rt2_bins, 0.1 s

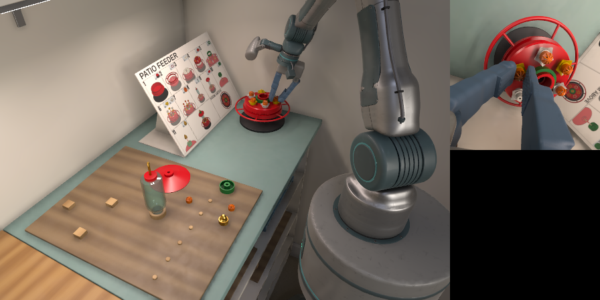R 434 -370 108, 23 8 -97, 94 26 24, 15. Base. Camera 64 645 694, 39 -69 -61, -88 -48 -1

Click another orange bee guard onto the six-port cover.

0 128 128 128 128 128 128 226 128 128 128
